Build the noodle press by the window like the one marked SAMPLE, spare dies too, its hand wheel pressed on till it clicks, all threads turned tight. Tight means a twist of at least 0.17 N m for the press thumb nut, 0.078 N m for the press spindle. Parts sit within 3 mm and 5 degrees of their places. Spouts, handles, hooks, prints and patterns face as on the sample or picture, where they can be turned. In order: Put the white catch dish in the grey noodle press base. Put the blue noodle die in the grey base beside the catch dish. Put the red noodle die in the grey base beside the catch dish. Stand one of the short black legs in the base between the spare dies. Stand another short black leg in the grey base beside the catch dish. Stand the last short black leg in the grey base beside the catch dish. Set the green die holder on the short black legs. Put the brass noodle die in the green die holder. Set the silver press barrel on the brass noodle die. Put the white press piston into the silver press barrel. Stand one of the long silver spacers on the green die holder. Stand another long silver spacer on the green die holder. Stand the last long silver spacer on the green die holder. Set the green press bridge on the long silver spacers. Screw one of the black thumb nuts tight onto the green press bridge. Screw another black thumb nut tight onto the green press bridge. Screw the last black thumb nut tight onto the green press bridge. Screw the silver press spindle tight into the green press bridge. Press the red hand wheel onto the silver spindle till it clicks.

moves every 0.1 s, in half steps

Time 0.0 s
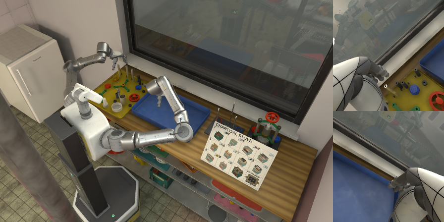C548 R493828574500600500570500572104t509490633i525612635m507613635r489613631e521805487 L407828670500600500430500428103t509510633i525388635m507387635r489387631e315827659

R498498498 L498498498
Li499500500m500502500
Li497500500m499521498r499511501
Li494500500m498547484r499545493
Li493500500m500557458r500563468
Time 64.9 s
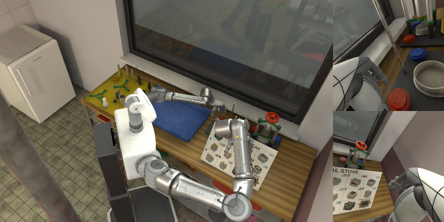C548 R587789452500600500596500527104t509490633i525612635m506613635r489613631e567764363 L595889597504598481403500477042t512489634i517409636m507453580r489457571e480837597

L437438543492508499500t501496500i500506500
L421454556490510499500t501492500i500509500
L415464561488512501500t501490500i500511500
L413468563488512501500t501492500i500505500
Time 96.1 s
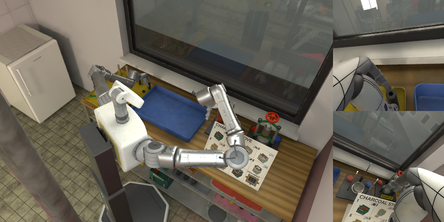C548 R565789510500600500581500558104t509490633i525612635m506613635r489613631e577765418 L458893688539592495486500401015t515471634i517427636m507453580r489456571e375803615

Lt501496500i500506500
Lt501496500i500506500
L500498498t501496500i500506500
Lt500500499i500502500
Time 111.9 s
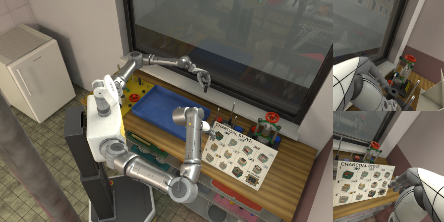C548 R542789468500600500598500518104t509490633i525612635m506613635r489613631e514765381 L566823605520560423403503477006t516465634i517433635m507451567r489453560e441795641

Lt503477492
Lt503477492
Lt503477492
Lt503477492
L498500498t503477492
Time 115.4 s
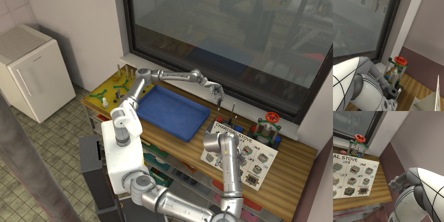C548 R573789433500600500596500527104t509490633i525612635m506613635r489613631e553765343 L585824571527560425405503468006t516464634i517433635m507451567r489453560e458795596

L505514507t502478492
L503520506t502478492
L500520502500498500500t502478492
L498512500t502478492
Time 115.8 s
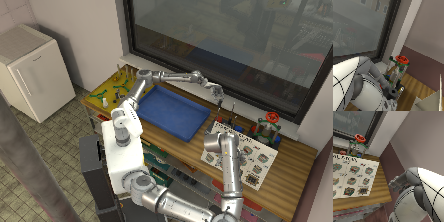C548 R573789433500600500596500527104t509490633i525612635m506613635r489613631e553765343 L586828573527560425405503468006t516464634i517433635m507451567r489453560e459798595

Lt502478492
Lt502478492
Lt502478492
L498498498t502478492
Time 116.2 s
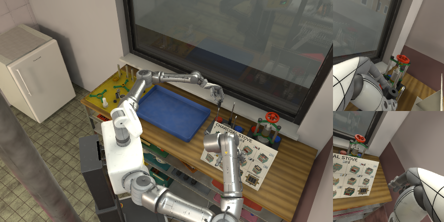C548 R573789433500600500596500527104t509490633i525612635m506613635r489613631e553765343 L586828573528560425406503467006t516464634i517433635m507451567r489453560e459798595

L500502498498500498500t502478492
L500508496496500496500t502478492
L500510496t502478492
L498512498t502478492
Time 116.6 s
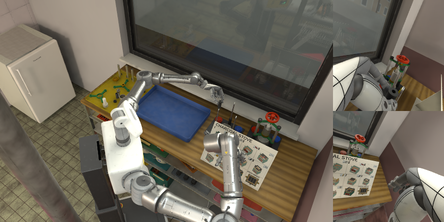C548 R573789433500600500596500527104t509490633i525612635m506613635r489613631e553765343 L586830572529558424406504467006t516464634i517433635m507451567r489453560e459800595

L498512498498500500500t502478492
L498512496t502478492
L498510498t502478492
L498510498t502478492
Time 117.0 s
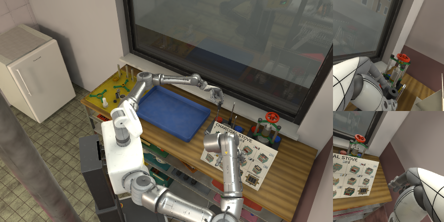C548 R573789433500600500596500527104t509490633i525612635m506613635r489613631e553765343 L586833573529557423406504467006t516464634i517433635m507451567r489453560e459802595

Lt502478492
Lt502478492
L498498498t502478492
Lt502478492
Lt502478492
L496498498t502478492
Lt502478492
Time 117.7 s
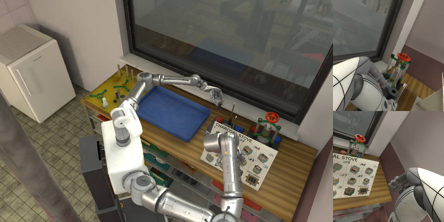C548 R573789433500600500596500527104t509490633i525612635m506613635r489613631e553765343 L586834572529557423406504467006t516464634i517433635m507451567r489453560e459803595

L498502498t502478492
L498506498t502478492
L498508498t502478492
L498508498t502478492
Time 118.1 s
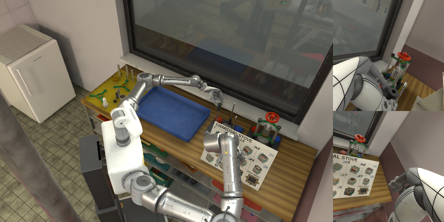C548 R573789433500600500596500527104t509490633i525612635m506613635r489613631e553765343 L586836572529557423406504467006t516464634i517433635m507451567r489453560e459804594

Lt502478492
Lt502478492
Lt502478492
Lt502478492
Lt502478492
L498498498t502478492
L498504498t502478492
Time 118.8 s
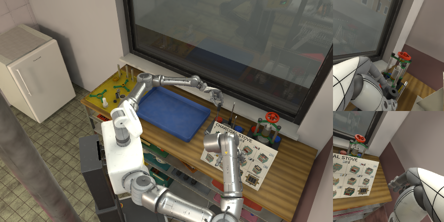C548 R573789433500600500596500527104t509490633i525612635m506613635r489613631e553765343 L586836573529557423406504467006t516464634i517433635m507451567r489453560e459804594

L498520498t502478492
L498538498t502478492
L498558498t502478492
L498572496t502478492e514542485
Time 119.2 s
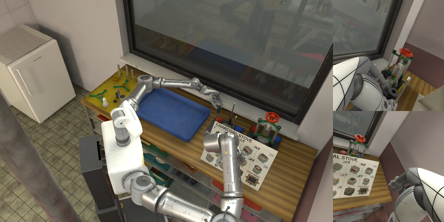C548 R573789433500600500596500527104t509490633i525612635m506613635r489613631e553765343 L586844572529557423406504467006t516464634i517433635m507451567r489453560e460809593

L498578498t502478492e514544483
L498580498t502477491e514550479
L498580498t502477492e517552478
L498578498t502478492e517550476
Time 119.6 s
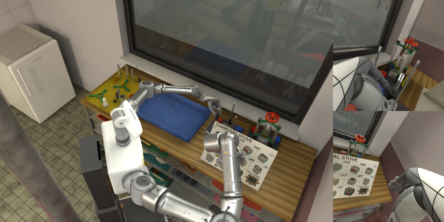C548 R573789433500600500596500527104t509490633i525612635m506613635r489613631e553765343 L586862572529557423406504467006t516464634i517433635m507451567r489453560e462819589

L498578498t502477492e519550472
L498578498t502477492e521550470
L498580498t502477491e524550468
L498576498t502477491e526546467
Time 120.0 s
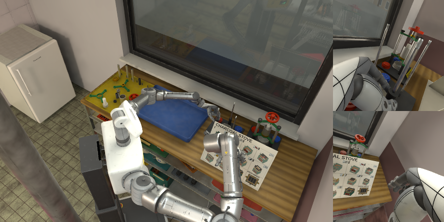C548 R573789433500600500596500527104t509490633i525612635m506613635r489613631e553765343 L586879572529557423406504467006t516464634i517433635m507451567r489453560e465829584

L498562498t502477491
L498546498t502477492
L498532498t502478492
L498518498t502478492
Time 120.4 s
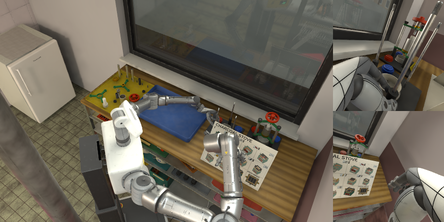C548 R573789433500600500596500527104t509490633i525612635m506613635r489613631e553765343 L586890572529557423406504467006t516464634i517433635m507451567r489453560e468835579

Lt502477492
Lt502477492
Lt502477492
Lt502477492
Lt501486496i502514496
Lt500498499i500502499
Lt500501500i500499500
hold
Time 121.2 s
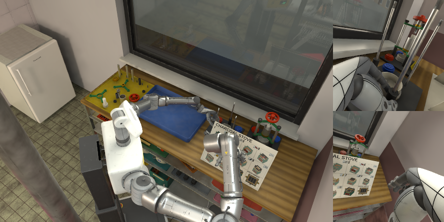C548 R573789433500600500596500527104t509490633i525612635m506613635r489613631e553765343 L586891572529557423406504467009t516466634i516431635m507451567r489453560e468836578

Li500499500
Lt500501500
Lt500504500i500496500
Lt499507500i500495500m500500502r500502504
Lt499505500i500496500m500502508r500501505
Li500499500m500501509r500501506
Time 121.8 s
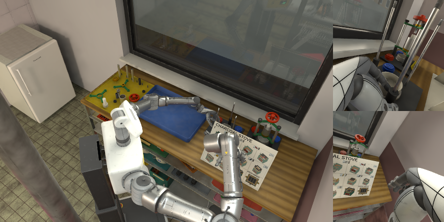C548 R573789433500600500596500527104t509490633i525612635m506613635r489613631e553765343 L586891572529557423406504467017t515472634i516426635m507452570r489454564e468836578

L498490500502498500500m500501508r500501506
L498470502502494502500m500500502
L487454513502488504500m499500502r500502504
L464448536503480506500m499500502r500501502
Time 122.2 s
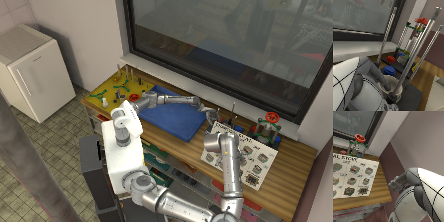C548 R573789433500600500596500527104t509490633i525612635m506613635r489613631e553765343 L586886574531559425407502463017t515473634i516426635m507453577r489456570e465832582

L444454556505472511500t500503500i500497500e437416559
L436464567507468513500i500496500m500500502e442398556
L438474570505468511500e457398544
L450480555503474508500e459446524
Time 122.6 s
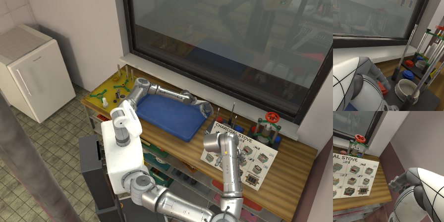C548 R573789433500600500596500527104t509490633i525612635m506613635r489613631e553765343 L574879588541565436417498444021t514475634i517422635m507453580r489456571e452812594

L460482538501478508500t500501500
L462484532503478508500
L455482545505472511500
L446480556505466511500
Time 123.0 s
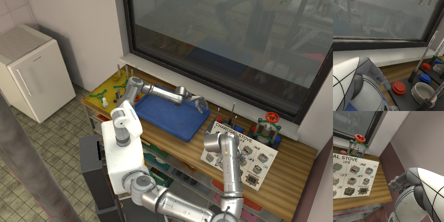C548 R573789433500600500596500527104t509490633i525612635m506613635r489613631e553765343 L566876598547570446428494431022t514476634i517422635m507453580r489456571e439814594

L443478560505464513500
L445478560507464513500
L447480561507464513500
L447480561507462513500
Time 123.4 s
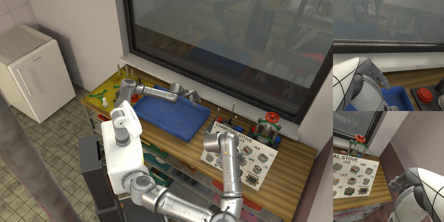C548 R573789433500600500596500527104t509490633i525612635m506613635r489613631e553765343 L555872611552576462449492414022t514476634i517422635m507453580r489456571e428816594

L447478561507462513500
L445478560506464515500e483480504
L445480562504464515500e491472507
L445480562504464515500
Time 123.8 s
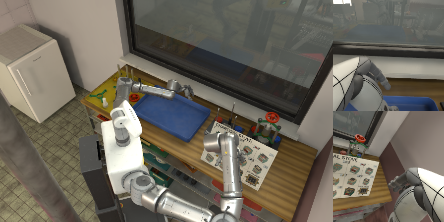C548 R573789433500600500596500527104t509490633i525612635m506613635r489613631e553765343 L545869623552582477470492405022t514476634i517422635m507453580r489456571e423812594

L443478564506464515500
L440476568506464515500
L438476572506462515500
L436476573506462515500
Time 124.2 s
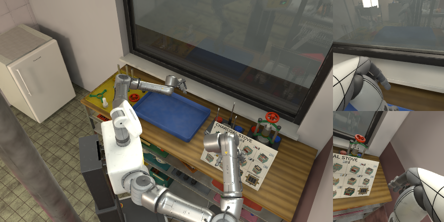C548 R573789433500600500596500527104t509490633i525612635m506613635r489613631e553765343 L532864640547588496500495400022t514476634i517422635m507453580r489456571e421807595

L433476575506466515500e505472507
L436478573505470513500
L449480559503478508500
L464486538503486506500
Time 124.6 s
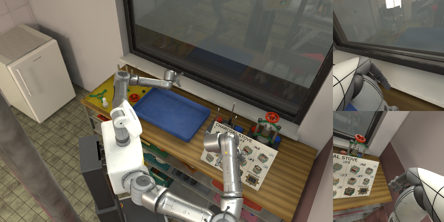C548 R573789433500600500596500527104t509490633i525612635m506613635r489613631e553765343 L520860656540591508520499402022t514476634i517422635m507453580r489456571e421801596

L480492520502492504500
hold
L498496498
hold
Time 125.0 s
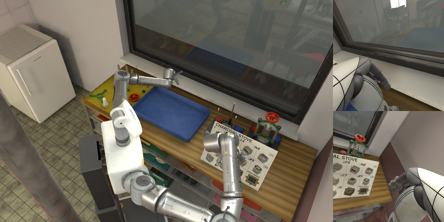C548 R573789433500600500596500527104t509490633i525612635m506613635r489613631e553765343 L518859659538592509524500403022t514476634i517422635m507453580r489456571e421801596

hold
hold
B501502503
B503508515
B507516532
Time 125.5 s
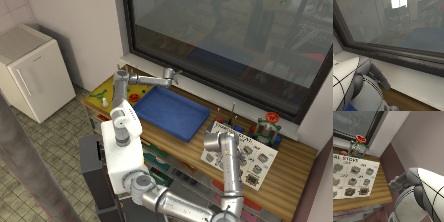C548 R573789435500600500596500528104t509490633i525612635m506613635r489613631e555765346 L514858660538592511525501403022t514476634i517422635m507453580r489456571e419801597

B510525548
B512532559
L495506508 B513535566
B513535567
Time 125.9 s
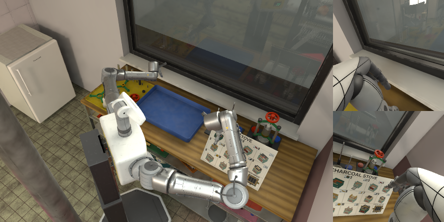C548 R573789473499600500590501544104t509490633i525612635m506613635r489613631e569766381 L478859685536592516541500409022t514476634i517422635m507453580r489456571e394801606

B512533563
B511528552
B508520538
B504510521
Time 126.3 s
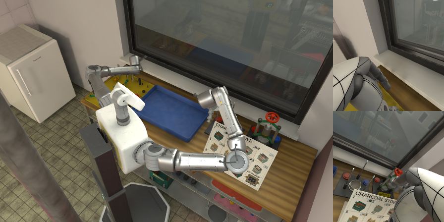C548 R566789507500600499582500557104t509490633i525612635m506613635r489613631e577765415 L440860702533592521554500416022t514476634i517422635m507453580r489456571e369800611

hold
hold
hold
hold
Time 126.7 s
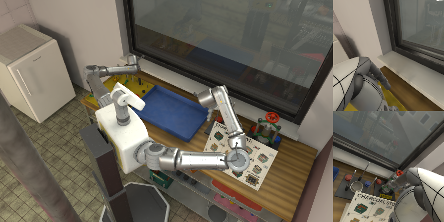C548 R567789507500600500582500558104t509490633i525612635m506613635r489613631e578766417 L437858701533592522555501417022t514476634i517422635m507453580r489456571e367800611

hold
hold
hold
hold
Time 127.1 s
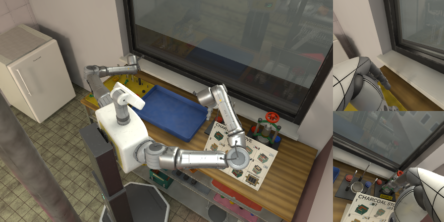C548 R566789509500600500581500558104t509490633i525612635m506613635r489613631e578765418 L437859702533592522556500417022t514476634i517422635m507453580r489456571e368801611

hold
hold
L498514498
L498534498
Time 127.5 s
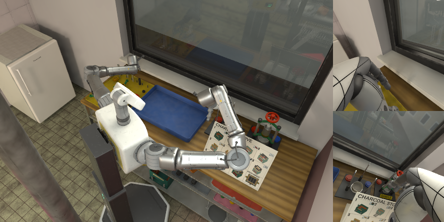C548 R566789509500600500582500558104t509490633i525612635m506613635r489613631e578765418 L437860702533592522555500417022t514476634i517422635m507453580r489456571e368801611

L498556498
L498570498
L496580498500498500500
L496576498
